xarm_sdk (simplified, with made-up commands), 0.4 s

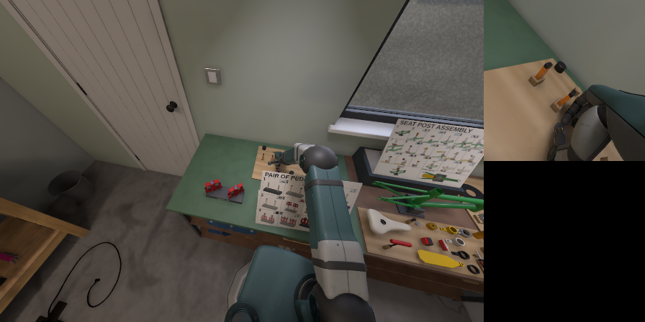R 685 270 6, 1 1 -100, 93 37 2, 10, tips 17 25 107, 19 55 109, 6 43 74. Base. Head 25 52. Camera 8 205 858, 56 26 -79, 42 -91 0
arm.set_servo_cartesian([684.6, 270.0, 6.1, 179.1, 0.0, 112.0])
arm.set_gripper_position(85)
arm.move_thumb(17.1, 24.7, 106.9)
arm.move_index(18.7, 55.2, 108.7)
arm.move_middle(6.1, 43.4, 74.2)
base.move(0.0, 0.0, 0.0)
head.move(25.0, 52.0)

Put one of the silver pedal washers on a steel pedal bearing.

arm.set_servo_cartesian([684.1, 269.9, 16.1, 179.1, 0.0, 112.0])
arm.set_gripper_position(0)
arm.move_thumb(17.1, 29.9, 105.3)
arm.move_index(19.2, 52.5, 105.9)
arm.move_middle(6.1, 43.5, 69.6)
base.move(-0.1, 0.0, 0.0)
